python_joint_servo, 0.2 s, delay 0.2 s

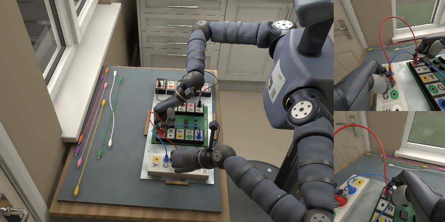R joints 81 20 -94 109 35 -62 112, 517 101 71, 4 52 -85, 100 -1 4, 0, tips 15 38 124, 20 58 126, 7 45 63, -10 43 56, -22 42 51. L joints 47 84 -64 136 36 -40 91, 451 227 69, 17 -49 -86, -98 -15 -10, 0, tips 17 -40 124, 16 -60 127, 6 -45 63, -10 -43 56, -22 -42 51. Torso joints 631. Base. Camera 445 889 977, 5 -70 -71, -100 -8 1
right.servo_j([1.410, 0.354, -1.635, 1.895, 0.615, -1.091, 1.962])
right.gripper.move(0.000)
right.move_thumb(0.015, 0.038, 0.124)
right.move_index(0.020, 0.058, 0.126)
right.move_middle(0.007, 0.045, 0.063)
right.move_ring(-0.010, 0.043, 0.056)
right.move_little(-0.022, 0.042, 0.051)
left.servo_j([0.812, 1.462, -1.124, 2.376, 0.636, -0.697, 1.585])
left.gripper.move(0.000)
left.move_thumb(0.017, -0.040, 0.124)
left.move_index(0.016, -0.060, 0.127)
left.move_middle(0.006, -0.045, 0.063)
left.move_ring(-0.010, -0.043, 0.056)
left.move_little(-0.022, -0.042, 0.051)
torso.move(0.631)
base.move(0.000, 0.000, 0.000)

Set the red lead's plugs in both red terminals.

right.servo_j([1.404, 0.348, -1.640, 1.874, 0.618, -1.082, 1.952])
right.move_thumb(0.017, 0.056, 0.117)
right.move_index(0.020, 0.038, 0.118)
left.servo_j([0.811, 1.456, -1.128, 2.370, 0.641, -0.700, 1.579])
left.move_thumb(0.018, -0.061, 0.115)
left.move_index(0.020, -0.033, 0.116)
left.move_ring(-0.010, -0.044, 0.055)
left.move_little(-0.022, -0.042, 0.052)
base.move(0.000, 0.000, -0.001)
